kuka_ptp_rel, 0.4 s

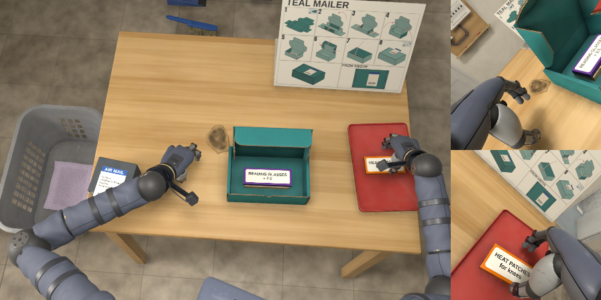R joints 35 54 -27 80 57 -60 3, 613 -442 806, 0 0 -100, 100 8 0, 65, tips 15 7 125, 24 87 126, 7 86 125, -10 40 66, -21 39 59. L joints 60 54 -72 119 39 -56 47, 535 148 857, 16 -7 -98, -90 41 -17, 55, tips 15 -12 124, 24 -81 125, 6 -82 125, -10 -40 66, -22 -39 60. Torso joints 626. Base. Camera 55 11 2124, 39 3 -92, 5 -100 -1

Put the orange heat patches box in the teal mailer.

R: PTP_REL {A1 -1.01, A2 -0.73, A3 -0.18, A4 -1.28, A5 -0.36, A6 1.75, A7 -0.69}
R: GRIP(64.8)
L: PTP_REL {A1 0.03, A2 -0.05, A3 -0.01, A4 -0.02, A5 0.01, A6 -0.05, A7 0.00}
L: GRIP(54.2)
